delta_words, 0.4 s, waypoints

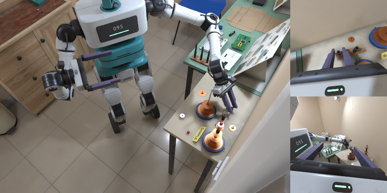R -190 678 641, 94 7 33, 30 24 -92, 128. L 387 1032 621, 39 81 -44, -75 0 -67, 32. Base. Camera 1074, -6 82 57, 100 8 0

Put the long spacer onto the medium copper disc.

R tipaway 0 L up 7 close 32 B500500500
